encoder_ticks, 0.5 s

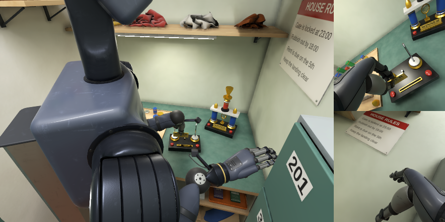R joints -11 13 -38 128 -70 -45 63, 469 -84 1138, 84 -2 -54, 54 -2 84, 96, tips 15 -12 123, 21 106 124, 4 106 125, -13 107 122, -28 104 102. L joints -14 13 -2 121 -24 -92 70, 374 354 936, 4 2 -100, -40 -92 -4, 0, tips 15 -41 124, 22 -55 126, 5 -55 125, -10 -42 56, -22 -42 51. Torso joints 879. Base. Camera 78 -361 1602, 24 80 -55, 96 -29 -1
1927,2193,1612,3508,1250,1536,2767,96,15,-12,123,21,106,124,4,106,125,-13,107,122,-28,104,102,1883,2200,2029,3425,1773,1006,2844,0,15,-41,124,22,-55,126,5,-55,125,-10,-42,56,-22,-42,51,879,0,0,2048

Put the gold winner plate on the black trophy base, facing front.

1928,2193,1612,3506,1250,1537,2768,96,15,-12,123,21,106,124,4,106,125,-13,107,122,-28,104,102,1927,2181,1999,3296,1746,1076,2902,0,18,-66,112,21,-42,120,5,-44,119,-10,-42,56,-22,-42,51,879,0,0,2048
